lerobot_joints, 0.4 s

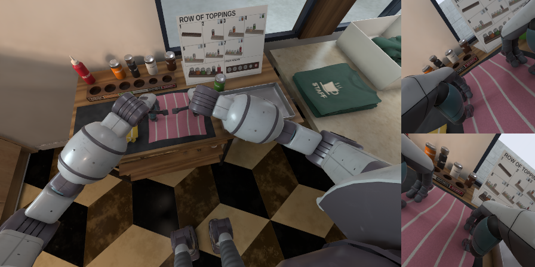R joints 49 35 -53 120 9 -87 63, 608 -84 783, 1 -1 -100, 100 -8 2, 22, tips 22 40 151, 33 84 154, 9 80 154. L joints 43 35 -43 119 13 -80 47, 620 105 783, 1 0 -100, -100 7 -1, 17, tips 22 -42 151, 33 -79 153, 9 -78 152. Torso joints 479. Base. Camera 176 -14 1421, 43 -9 -90, -21 -98 0
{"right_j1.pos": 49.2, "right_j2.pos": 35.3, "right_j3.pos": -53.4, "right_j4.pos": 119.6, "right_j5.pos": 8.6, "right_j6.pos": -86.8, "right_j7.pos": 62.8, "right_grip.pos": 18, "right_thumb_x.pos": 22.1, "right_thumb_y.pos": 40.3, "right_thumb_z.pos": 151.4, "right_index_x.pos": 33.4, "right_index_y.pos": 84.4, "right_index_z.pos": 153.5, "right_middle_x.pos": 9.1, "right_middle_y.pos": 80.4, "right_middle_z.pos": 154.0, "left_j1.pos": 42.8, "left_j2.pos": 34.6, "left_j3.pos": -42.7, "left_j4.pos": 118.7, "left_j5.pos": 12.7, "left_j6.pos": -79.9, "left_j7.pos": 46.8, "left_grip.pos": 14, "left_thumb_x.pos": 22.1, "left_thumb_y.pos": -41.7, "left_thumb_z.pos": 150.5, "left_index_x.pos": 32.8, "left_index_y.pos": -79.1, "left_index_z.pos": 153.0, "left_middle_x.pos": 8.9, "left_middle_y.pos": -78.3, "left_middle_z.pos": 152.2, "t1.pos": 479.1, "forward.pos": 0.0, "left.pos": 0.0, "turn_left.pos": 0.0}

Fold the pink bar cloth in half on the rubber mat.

{"right_j1.pos": 49.3, "right_j2.pos": 35.3, "right_j3.pos": -53.4, "right_j4.pos": 119.3, "right_j5.pos": 8.8, "right_j6.pos": -86.8, "right_j7.pos": 62.6, "right_grip.pos": 16, "right_thumb_x.pos": 21.0, "right_thumb_y.pos": 41.9, "right_thumb_z.pos": 153.5, "right_index_x.pos": 33.9, "right_index_y.pos": 87.1, "right_index_z.pos": 154.0, "right_middle_x.pos": 9.1, "right_middle_y.pos": 74.0, "right_middle_z.pos": 154.6, "left_j1.pos": 42.6, "left_j2.pos": 34.6, "left_j3.pos": -42.8, "left_j4.pos": 118.5, "left_j5.pos": 12.2, "left_j6.pos": -79.6, "left_j7.pos": 46.9, "left_grip.pos": 3, "left_thumb_x.pos": 22.5, "left_thumb_y.pos": -49.6, "left_thumb_z.pos": 149.0, "left_index_x.pos": 32.2, "left_index_y.pos": -72.6, "left_index_z.pos": 152.6, "left_middle_x.pos": 8.9, "left_middle_y.pos": -72.5, "left_middle_z.pos": 151.6, "t1.pos": 478.7, "forward.pos": 0.0, "left.pos": 0.0, "turn_left.pos": 0.0}
